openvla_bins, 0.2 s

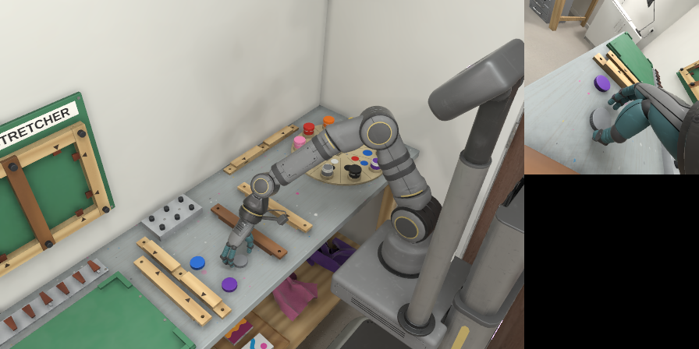R -60 222 1274, 1 75 66, -74 45 -50, 53, tips 13 7 105, 18 72 106, 4 72 105. Base. Camera 1019, -1 -76 -65

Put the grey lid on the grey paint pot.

128 132 132 128 128 128 149 128 131 128 128 125 128 128 125 127 128 128 128
